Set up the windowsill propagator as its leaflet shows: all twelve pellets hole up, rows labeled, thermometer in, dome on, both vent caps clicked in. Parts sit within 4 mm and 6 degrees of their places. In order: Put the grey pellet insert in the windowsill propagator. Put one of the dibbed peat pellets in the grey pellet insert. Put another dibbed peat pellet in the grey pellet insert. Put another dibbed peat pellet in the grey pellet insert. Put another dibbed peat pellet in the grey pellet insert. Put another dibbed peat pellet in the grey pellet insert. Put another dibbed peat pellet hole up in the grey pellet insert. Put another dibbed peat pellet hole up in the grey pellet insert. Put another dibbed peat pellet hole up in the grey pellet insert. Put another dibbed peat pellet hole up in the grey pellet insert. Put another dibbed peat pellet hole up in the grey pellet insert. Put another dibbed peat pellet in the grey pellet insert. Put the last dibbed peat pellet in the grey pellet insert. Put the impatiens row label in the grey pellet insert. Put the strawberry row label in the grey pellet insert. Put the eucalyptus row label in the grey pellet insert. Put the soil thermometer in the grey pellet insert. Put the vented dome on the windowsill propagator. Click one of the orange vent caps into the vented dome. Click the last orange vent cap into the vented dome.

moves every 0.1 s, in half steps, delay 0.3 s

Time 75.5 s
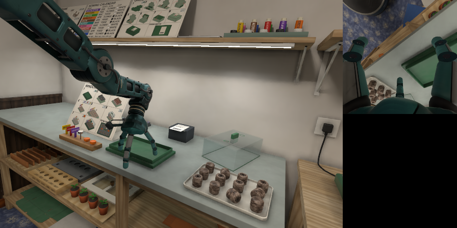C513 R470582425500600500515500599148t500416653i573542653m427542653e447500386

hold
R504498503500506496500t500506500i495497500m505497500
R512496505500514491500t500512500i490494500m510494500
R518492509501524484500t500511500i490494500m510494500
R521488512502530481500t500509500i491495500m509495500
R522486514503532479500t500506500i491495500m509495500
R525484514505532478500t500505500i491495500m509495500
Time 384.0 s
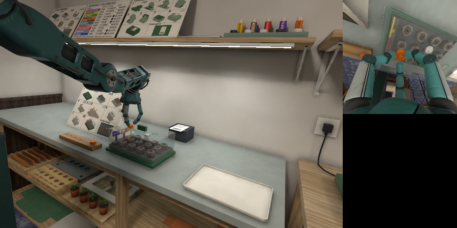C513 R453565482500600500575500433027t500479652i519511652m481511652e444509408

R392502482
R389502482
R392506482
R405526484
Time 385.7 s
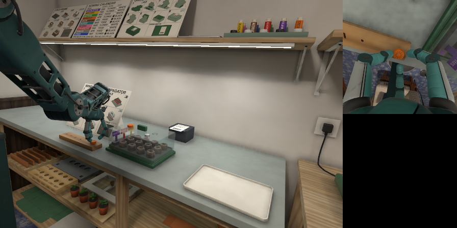C513 R411587474500600500575500433038t500473652i524514653m477514653e421532397

R499518501501498499500t500501500i499499500m501499500
R500512500t500502500i497498499m503498499
Rt500500501i501500500m499500500
hold
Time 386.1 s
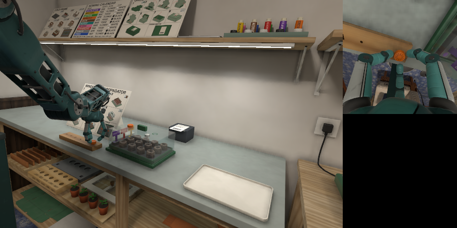C513 R411590475500600500575500433035t500474652i522513652m478513652e421532397

Rt500502500i499499500m501499500
Rt500506500i497498501m503498501
hold
Rt500505500i496498500m504498500
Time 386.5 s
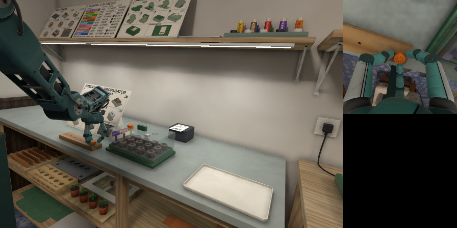C513 R411591475500600500575500434033t500475653i521512652m479512652e420532397

Rt500501499i498499499m502499499
Rt500504498i494497497m506497497
Rt500508496i490494495m510494495
Rt500509496i489494494m511493494
Ri489494495
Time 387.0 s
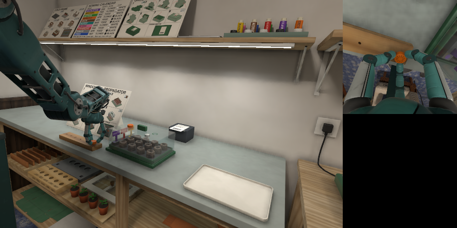C513 R411591475500600500575500434026t500480653i519511653m481511653e420532397

Rm511494495
hold
hold
R500470500
R500438500
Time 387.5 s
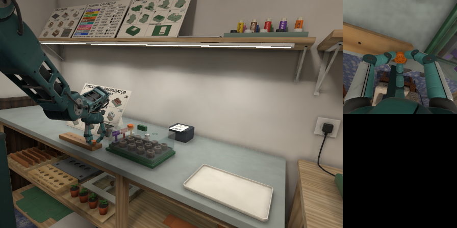C513 R411591475500600500575500434024t500481652i518510652m482510652e420532397

R500410500
R501398499
R516392497
R537400493
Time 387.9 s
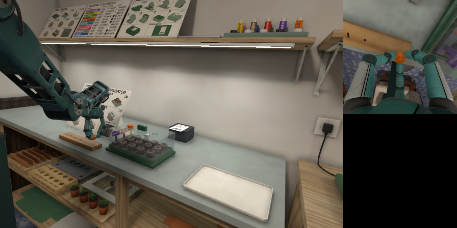C513 R411583475500600501575500434024t500481652i518510652m482510652e420532397

R571434487
R599468481
R613492476
R614498478
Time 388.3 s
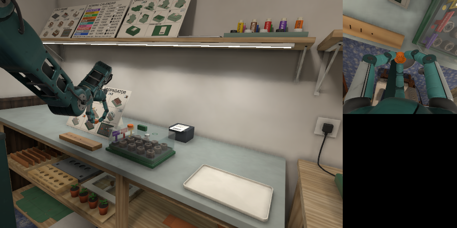C513 R416562474500600501575500434024t500481652i518510652m482510652e422529400

R612500477
R613500476
R613500476
R614500478
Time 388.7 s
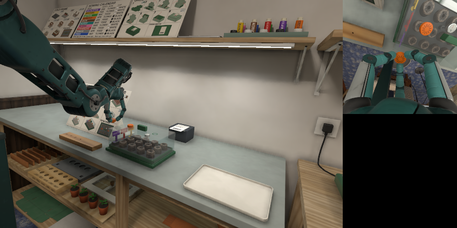C513 R439560469500600501575500434024t500481652i518510652m482510652e434528399

R614500478
R613498479
R610500479
R602504478
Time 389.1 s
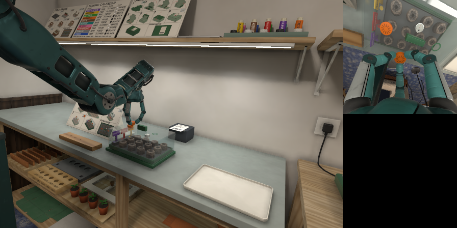C513 R462560464500600500575500434024t500481652i518510652m482510652e446525397

R570524485
R536538492
R510532496
hold
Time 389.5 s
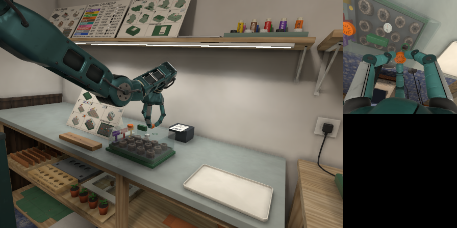C513 R484561460500600500575500434024t500481652i518510652m482510652e459517396

hold
hold
R500500500
hold
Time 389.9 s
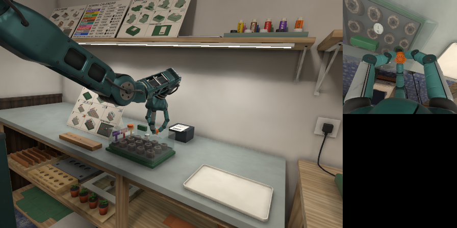C513 R487566459500600500575500434024t500481652i518510652m482510652e461516395

hold
hold
R498502513
R498504521
R498504518
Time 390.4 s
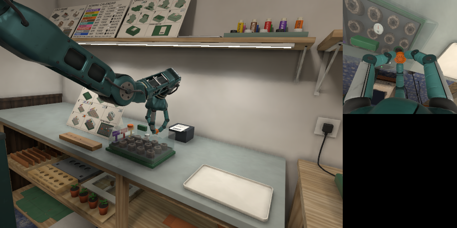C513 R487566460500600500575500434024t500481652i518510652m482510652e461516395

R500506506
R500508500
R500510497
R499508499
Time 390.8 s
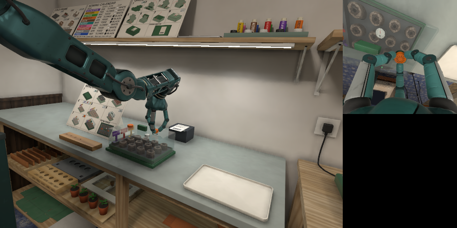C513 R486567463500600500575500434024t500481652i518510652m482510652e461513397

hold
hold
hold
Rt500506498i492495497m508495497
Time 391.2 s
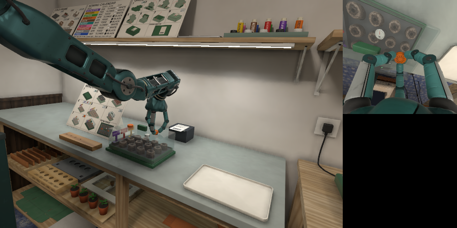C513 R486569462500600500575500434024t500481652i518510652m482510652e461513397

Rt500502499i497498499m503498499
Rt500499500i501500500m499500500
Rt500499500
Rt500498500i502501500m499501500
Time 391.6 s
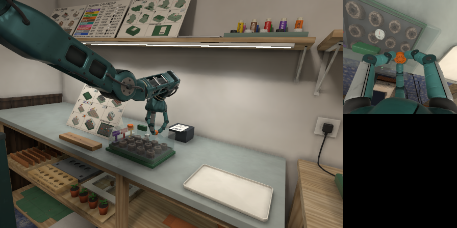C513 R486569462500600500575500434024t500481652i518510652m482510652e461513397

Rt500498500m498501500
Rt500496500i503502500m497502500
hold
Rt500497500
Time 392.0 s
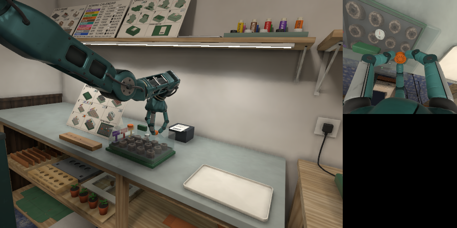C513 R486569463500600500575500434028t500479652i519511652m480511653e461513397

Rt500498500
R500498500
R500492500t500499500
R500486500t500503500i497499500m503498500
R500484500t500505500i496497500m505497500
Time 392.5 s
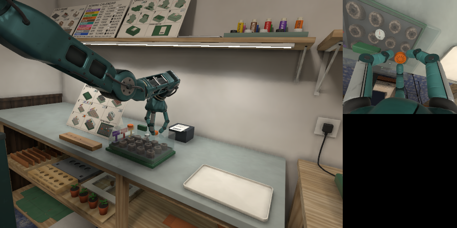C513 R486569463500600500575500434035t500474652i522513652m477513653e461513397

R501486499
Rt500502500i498499500m502499500
Rt500508497i489494495m511494495
R500500500t500502500i498499500m502499500
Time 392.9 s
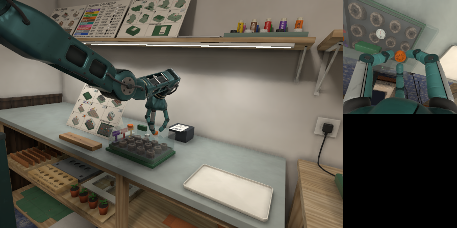C513 R486567463500600500575500434031t500476652i521512653m479512653e461513397

Rt500503501i497498501m503498501
Rt500501502i500500502m500500502
Rt500504501i497499501m502499501
Rt500507497i492495496m509495496
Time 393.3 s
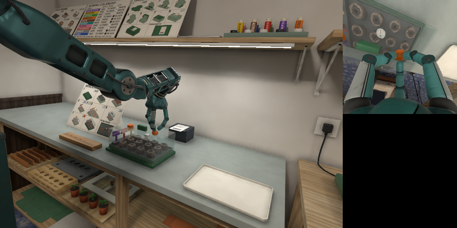C513 R486566463500600500575500434015t500483651i513508650m487508650e461513397

Rt500514492i482490489m518489489
Rt500500501i500500501m500500501
Rt500496503m494503503
R500504500
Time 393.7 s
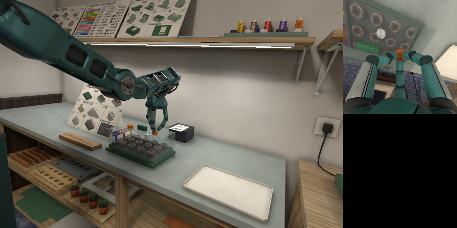C513 R486566463500600500575500434011t500486652i512507652m488507652e461513397

R500506500i503502501
R499506499
R499504499
hold
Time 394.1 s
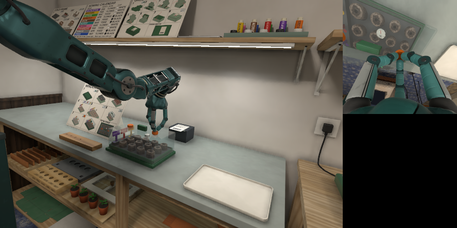C513 R486566463500600500575500434010t500487652i511506653m489506652e461513397

hold
hold
R500508500m499500501
R500512500i501501501
R500516500
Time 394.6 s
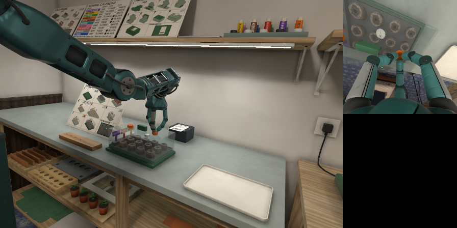C513 R486566463500600500575500434011t500486653i512507652m488507652e461513397

R500520500
hold
R500520500m499501502
Ri502501502
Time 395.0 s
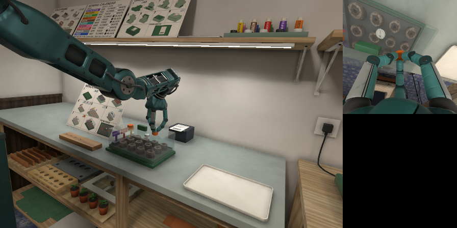C513 R486567462501600501575500434011t500486653i512507652m488507652e461513397

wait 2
R500508500
R500498500t500497500i505503502m496502502
R500496500t500492500i511506501m490506502
Rt500490500i515508500m486508501
Rt500492500i508505499m488507500
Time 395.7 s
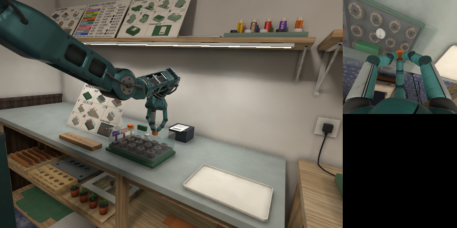C513 R486567462501600501575500434011t500486653i512507653m489507652e461513397

Ri502501499m495503499
Rm501500499
R501502501
R501510501
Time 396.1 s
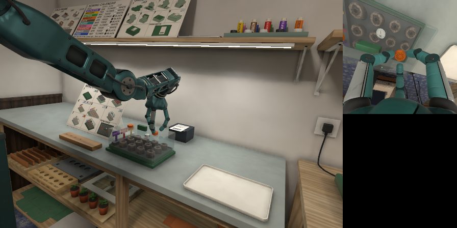C513 R486566462500600500575500434036t500476653i524514653m476514654e461513397

R500516500m502499500
R499514499
hold
hold
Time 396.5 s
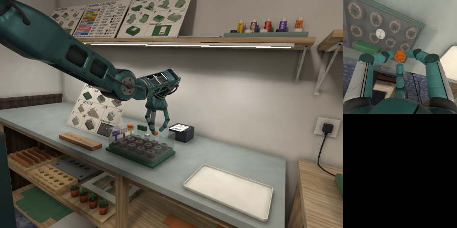C513 R486567463500600500575500434035t500475653i522513652m477513653e461513397

hold
Rt500505500i496498500m504498500
hold
Ri496498500
Rt500500499i500500499m502499498
R501496501i500500499
